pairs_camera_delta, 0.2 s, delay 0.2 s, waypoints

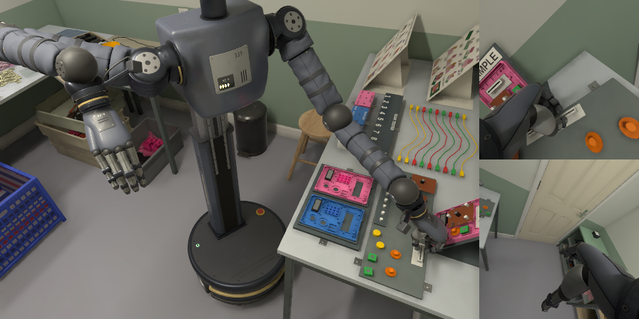R -231 15 705, 7 73 68, 51 56 -65, 96, tips 15 -12 123, 21 106 124, 4 106 125, -13 107 122, -28 104 102. L 544 265 979, 7 73 68, -89 -27 37, 4, tips 15 -33 124, 16 -59 124, 6 -43 73, -10 -40 65, -22 -39 59. Base. Camera 1740, -7 -73 -68

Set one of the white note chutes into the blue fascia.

R: position x=+0 y=+0 z=+0 | L: position x=+1 y=+8 z=+8 rotation rx=+0.0 ry=-0.1 rz=-0.1 grip=+5 thumb thumb_x=-1 thumb_y=+3 thumb_z=+1 index index_x=-1 index_y=-4 index_z=+1 middle middle_x=+0 middle_y=-1 middle_z=+1 ring ring_x=+0 ring_y=+0 ring_z=+1 little little_x=+0 little_y=+0 little_z=+0 | base forward=+0 left=+0 turn_left=+0.0
